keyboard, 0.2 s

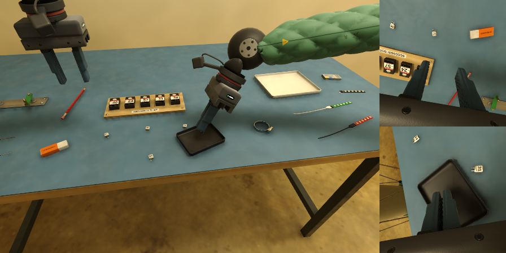R 32 356 395, -47 84 -28, -12 26 96, 3. L -264 232 422, 0 100 0, -98 0 -18, 40. Camera 406, 0 67 74, 100 0 0

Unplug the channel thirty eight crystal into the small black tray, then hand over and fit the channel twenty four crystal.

R> a1 x3
